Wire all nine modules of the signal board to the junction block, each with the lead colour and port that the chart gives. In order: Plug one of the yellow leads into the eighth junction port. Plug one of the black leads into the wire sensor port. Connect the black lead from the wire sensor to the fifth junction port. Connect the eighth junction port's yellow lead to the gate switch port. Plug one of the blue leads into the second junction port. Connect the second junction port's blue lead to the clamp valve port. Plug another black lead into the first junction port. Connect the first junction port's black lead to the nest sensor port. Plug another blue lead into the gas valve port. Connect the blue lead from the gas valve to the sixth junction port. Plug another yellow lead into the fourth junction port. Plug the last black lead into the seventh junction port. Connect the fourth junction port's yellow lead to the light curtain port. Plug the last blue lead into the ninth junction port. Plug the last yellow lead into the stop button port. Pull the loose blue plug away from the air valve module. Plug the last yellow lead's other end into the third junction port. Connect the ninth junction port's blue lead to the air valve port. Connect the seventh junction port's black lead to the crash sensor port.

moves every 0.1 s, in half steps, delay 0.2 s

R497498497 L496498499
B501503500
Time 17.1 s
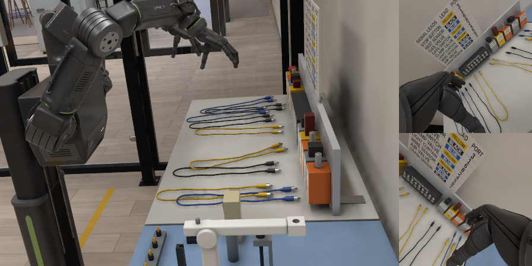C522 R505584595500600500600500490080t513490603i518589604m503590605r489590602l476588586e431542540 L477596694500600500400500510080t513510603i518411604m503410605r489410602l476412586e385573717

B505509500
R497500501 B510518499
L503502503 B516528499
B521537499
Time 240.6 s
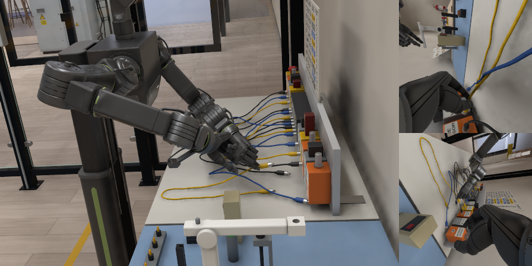C522 R508627512564577495512497599019t513518604i513561606m506537562r492534555l482533550e413564508 L527660577572569496503503600000t512468605i514453606m506463555r492466550l482467545e488645674

L522448600501472488500t502484494i502515494
L521458606501476494500l500499499
L521470610502482498500r500499499
L520480614500486502500e489504578
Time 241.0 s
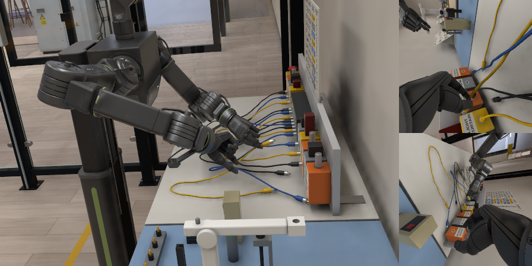C522 R508627512564577495512497599019t513518604i513561606m506537562r492534555l482533550e413565508 L532649592577564508486503599000t512467605i514452606m506462553r491465548l482465544e488646681

L518488617500488502500m500500499r500499499e484502584
L516492617500488504500
L516492617500488504500
L516492617500488504500
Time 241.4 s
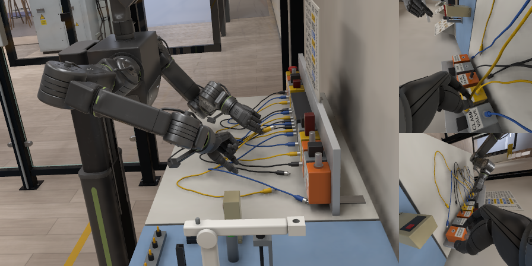C522 R508627512564577495512497599019t513518604i513561606m506537562r492534555l482533550e413565508 L535645610576564515478504597000t513467605i515453606m506462553r491464547l482465543e487646694

L515492609500488502500e489472594
L513494595500490502500e492470584
L509496573500492502500
L506498548t501489496i500512496
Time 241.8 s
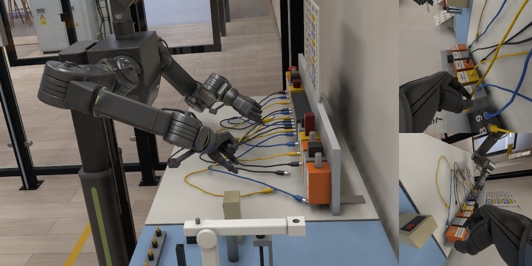C522 R508627512564577495512497599019t513518604i513561606m506537562r492534555l482533550e413565508 L538644629573565519471504596000t513467605i515453606m506462552r491464547l482465543e484644709

L503498526t500492497i499508497m500500501
Lm500501502r500500501
Ll500501501
L498498504r500500502
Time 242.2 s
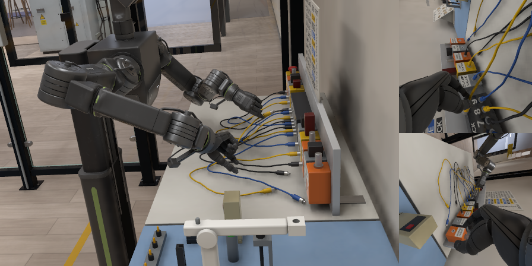C522 R508627512564577495512497599019t513518604i513561606m506537562r492534555l482533550e413565508 L539644638572566522468503595000t512468605i514453606m506462552r491464547l482465543e483641718

hold
hold
hold
hold
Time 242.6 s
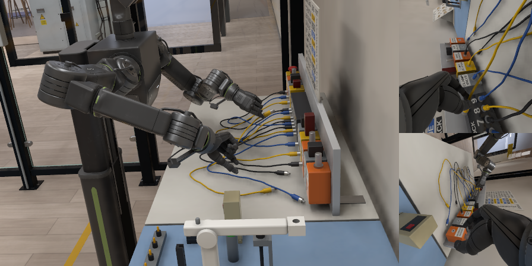C522 R508627512564577495512497599019t513518604i513561606m506537562r492534555l482533550e413565508 L539644638572566522468503595000t512468605i513452606m506463554r492464549l482466544e483640718

hold
hold
hold
hold
hold
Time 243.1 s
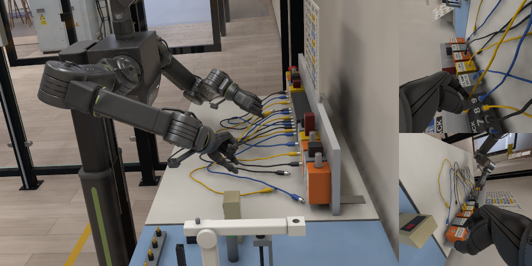C522 R508627512564577495512497599019t513518604i513561606m506537562r492534555l482533550e413565508 L539644638572566522468503595000t512468605i513452606m506463554r492464549l482466544e483640718

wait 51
R513506521500506500500
R529514543500514500500
R551524571500524500500
R565530587498530500500
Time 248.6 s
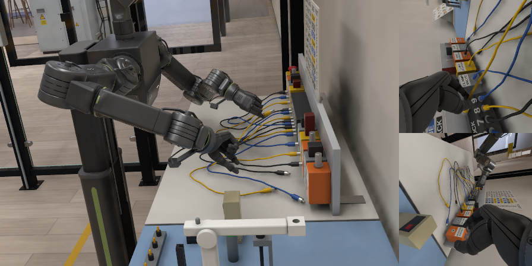C522 R509628513563577494514497599019t513518604i513561606m506537562r492534555l482533550e413565508 L539644638572566522468503595000t512468605i513452606m506463554r492464549l482466544e483640718

R567530593498530498500
R563528587500528498500
R558524580500528496500
R555524574502526496500
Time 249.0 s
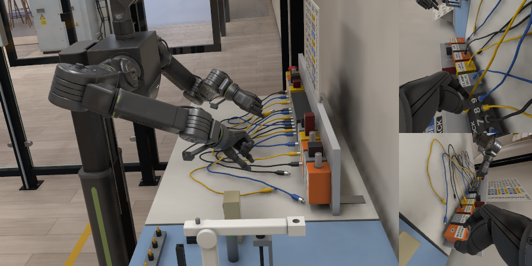C522 R519633525561578483529498596019t513518604i513561606m506537562r492534555l482533550e419566507 L539644639572566522468503595000t512468605i513452606m506463554r492464549l482466544e483640718

R555526574502526496500
R557532576502524498500e650428541
R562544577502524498500e672436560
R567558575502526498500e680464571
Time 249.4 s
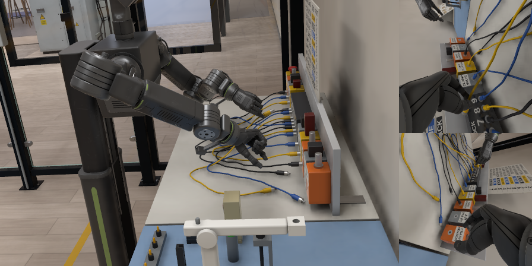C522 R528637536558577473544498590019t513518604i513561606m506537562r492534555l482533550e434561507 L539644638572566522468503595000t512468605i513452606m506463554r492464549l482466544e483640718

R568572564502526498500e670498572 L498500502
R565580555500526498500e649532565
R558586544500524498500e621560550
R548586535500520498500e593574535
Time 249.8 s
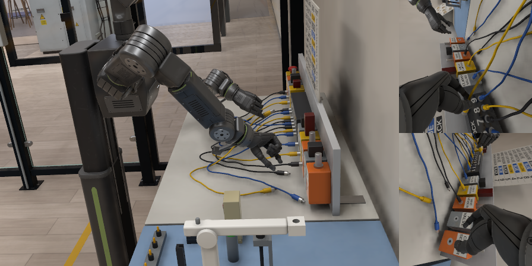C522 R539647546554577465557498582019t513518604i513561606m506537562r492534555l482533550e461552518 L539644639572566522468503595000t512468605i513452606m506463554r492464549l482466544e483641718

R533576522
R518562512
R507540505e528532515
R500522502e522510518
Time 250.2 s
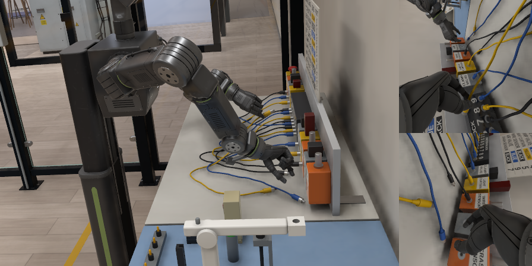C522 R547660551550577460565497576019t513518604i513561606m506537562r492534555l482533550e478562525 L539644639572566522468503595000t512468605i513452606m506463554r492464549l482466544e483640718

Re516504514
R498502502
R498500502500502500500
hold
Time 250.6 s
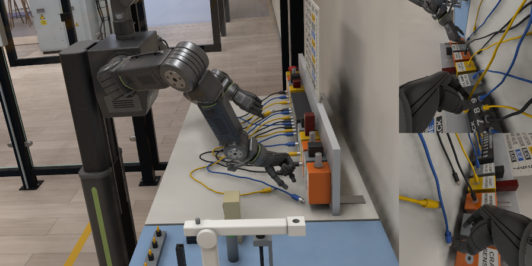C522 R547664551551576460565497576019t513518604i513561606m506537562r492534555l482533550e482566527 L539644639572566522468503595000t512468605i513452606m506463554r492464549l482466544e483640718

hold
hold
hold
hold
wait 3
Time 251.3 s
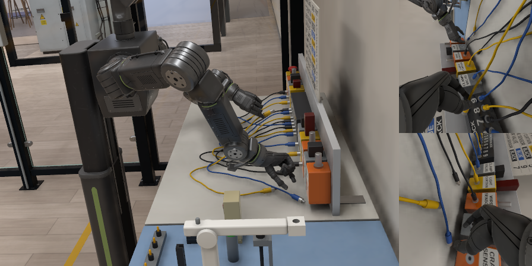C522 R547665551550577459566497575019t513518604i513561606m506537562r492534555l482533550e482566527 L539644639572566522468503595000t512468605i513452606m506463554r492464549l482466544e483640718

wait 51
R492478501
R482458500e470474481
R464430498
R443416497
R421410493
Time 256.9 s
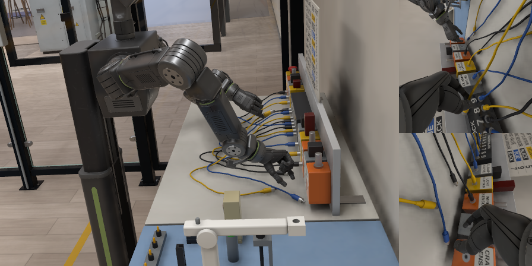C522 R546661551550577459566497575019t513518604i513561606m506537562r492534555l482533550e481564526 L539644639572566522468503595000t512468605i513452606m506463554r492464549l482466544e483640718

R408414491e408426475
R412426490e411434480
R426442491e424448487
R453464493e451466494
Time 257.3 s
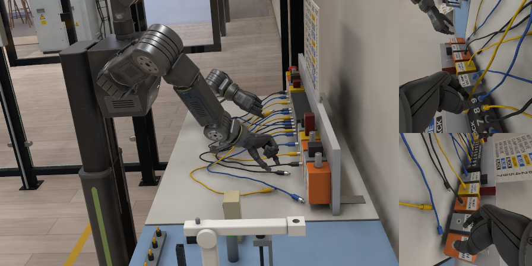C522 R534647550551576460565497576019t513518604i513561606m506537562r492534555l482533550e468553521 L539644639572566522468503595000t512468605i513452606m506463554r492464549l482466544e483640718

R475482497
hold
hold
hold
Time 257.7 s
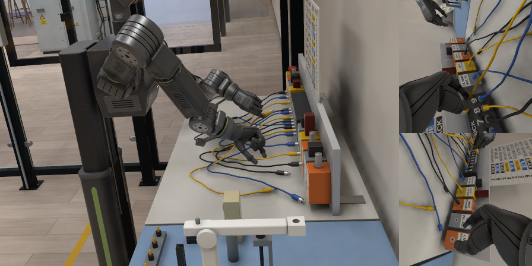C522 R526641549550576460565497576019t513518604i513561606m506537562r492534555l482533550e458547519 L539644639572566522468503595000t512468605i513452606m506463554r492464549l482466544e483640718

hold
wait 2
R500496496
R502488480497506494500e480506488
R505478453493514489500e457516473
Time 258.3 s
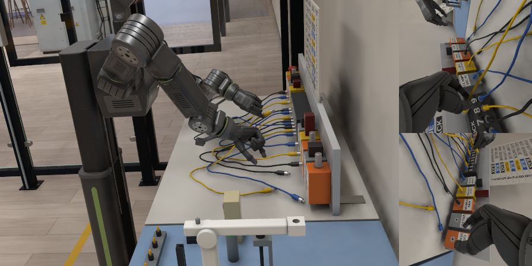C522 R526641549550577459566497575019t513518604i513561606m506537562r492534555l482533550e458546519 L539644639572566522468503595000t512468605i513452606m506463554r492464549l482466544e483640718

R503470423488522485500e431534458
R498468402486530484500e407554447
R491476392486534486500e392582440
R484492401489534491500e388614443
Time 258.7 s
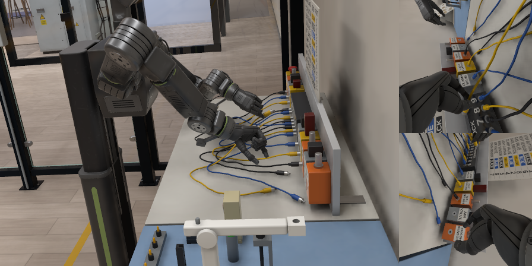C522 R527638542551573454570496572019t513518604i513561606m506537562r492534555l482533550e452548516 L539644639572566522468503595000t512468605i513452606m506463554r492464549l482466544e483640718

R483514427492530499500e399644449
R489534471499518506500e425670465
R502548518505504511500e453686479
R518552564512486515500e483684496
